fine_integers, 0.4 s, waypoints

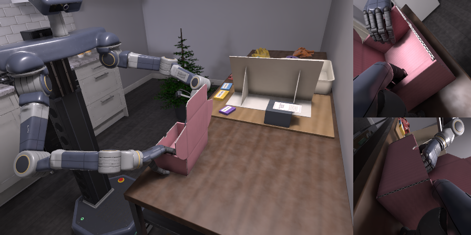R 598 -109 23, 53 32 -79, 3 92 39, 37, tips 15 23 124, 20 78 125, 4 73 125, -13 73 122, -28 81 109. L 597 102 20, 9 5 -99, -5 100 5, 36, tips 15 -21 124, 21 -71 125, 4 -72 125, -12 -73 121, -28 -75 109. Base. Camera 968 -622 587, -46 74 -49, 87 49 -8
59829,-10925,2344,1860,25460,5036,3720,1458,2295,12397,2049,7768,12479,393,7260,12502,-1266,7349,12200,-2751,8084,10950,59679,10219,1954,-763,30523,803,3597,1525,-2072,12385,2109,-7127,12503,368,-7211,12495,-1240,-7288,12136,-2762,-7530,10924,0,0,0

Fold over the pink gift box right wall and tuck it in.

59874,-11075,2216,1832,25437,5040,4837,1771,1190,12571,2053,7853,12586,390,7253,12506,-1269,7335,12199,-2746,8065,10984,59777,10207,2182,-759,30525,809,3642,1465,-2025,12387,2109,-7239,12499,364,-7219,12500,-1237,-7295,12132,-2721,-7541,10867,-5,-6,0
